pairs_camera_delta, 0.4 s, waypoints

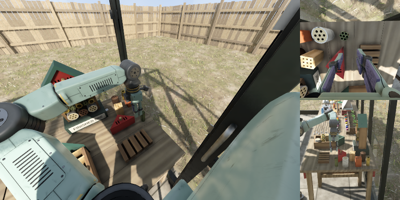R -79 63 570, 1 76 65, 59 52 -62, 38. Base. Camera 562, 0 -76 -65

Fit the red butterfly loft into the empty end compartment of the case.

position x=-97 y=+5 z=+6 rotation rx=+0.0 ry=-4.8 rz=-3.5 grip=-7 | base forward=+0 left=+0 turn_left=+0.0
